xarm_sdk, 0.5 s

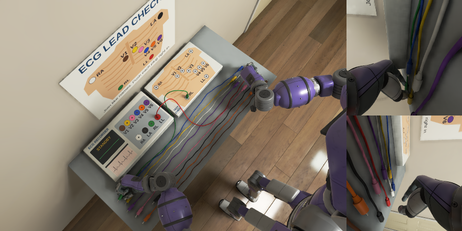R 470 -382 59, 6 -82 -57, 100 2 8, 5, tips 16 32 124, 15 62 126, 6 43 74, -10 40 66. L 548 409 13, -1 82 -57, -99 -7 -8, 6, tips 14 -32 125, 16 -62 125, 6 -43 74, -10 -40 66. Base. Camera 401 243 1054, 20 -21 -96, -75 -66 -1
right.set_servo_cartesian([469.8, -381.6, 58.9, 172.2, 54.9, 84.7])
right.set_gripper_position(45)
right.move_thumb(15.6, 32.4, 123.9)
right.move_index(15.5, 61.8, 125.7)
right.move_middle(6.2, 43.3, 73.9)
right.move_ring(-10.1, 39.9, 66.2)
left.set_servo_cartesian([547.6, 408.8, 13.1, -172.2, 54.6, -79.7])
left.set_gripper_position(53)
left.move_thumb(14.2, -31.6, 124.7)
left.move_index(15.7, -62.0, 125.3)
left.move_middle(6.5, -43.1, 74.1)
left.move_ring(-10.0, -40.3, 65.6)
base.move(0.0, 0.0, 0.0)

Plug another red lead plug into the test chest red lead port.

right.set_servo_cartesian([470.8, -384.6, 47.3, 172.2, 54.9, 84.4])
right.set_gripper_position(44)
right.move_thumb(15.4, 32.3, 123.9)
right.move_index(15.4, 60.8, 125.6)
right.move_middle(6.7, 42.5, 73.3)
right.move_ring(-10.1, 40.0, 65.5)
left.set_servo_cartesian([547.5, 408.8, 12.4, -172.2, 54.7, -79.4])
left.set_gripper_position(54)
left.move_thumb(16.5, -31.3, 124.9)
left.move_index(15.1, -61.2, 125.8)
left.move_middle(6.5, -43.2, 74.2)
left.move_ring(-10.0, -40.7, 66.0)
base.move(0.1, 0.1, 0.0)
